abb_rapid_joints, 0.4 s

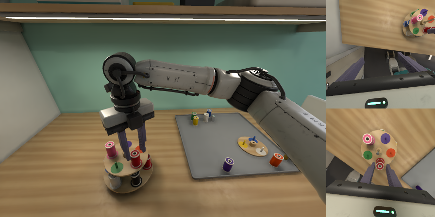R joints 101 18 -84 92 -79 99 58, 442 -39 156, 0 0 -100, 29 -96 0, 42. L joints 146 53 -113 104 -53 105 -131, 370 269 297, 0 0 -100, 0 -100 0, 128. Torso joints 278. Base. Head -20 30. Camera 155 -31 472, 81 -29 -50, -34 -94 0
T_ROB_R: MoveAbsJ [101.0,18.1,-83.5,91.5,-79.4,99.5,57.8], vmax, fine, tool0;
T_ROB_R: g_MoveTo 41.6;
T_ROB_L: MoveAbsJ [145.6,52.6,-112.6,103.6,-53.1,105.1,-130.6], vmax, fine, tool0;
T_ROB_L: g_MoveTo 128.0;
Set_torso [278.2];
Set_base [0.0,0.0,0.0];
Set_head [-19.8,30.0];

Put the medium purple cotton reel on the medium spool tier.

T_ROB_R: MoveAbsJ [102.1,30.1,-81.1,100.3,-77.7,102.1,54.8], vmax, fine, tool0;
T_ROB_L: MoveAbsJ [145.7,52.7,-112.6,103.6,-53.1,105.1,-130.6], vmax, fine, tool0;
Set_head [-19.7,30.1];
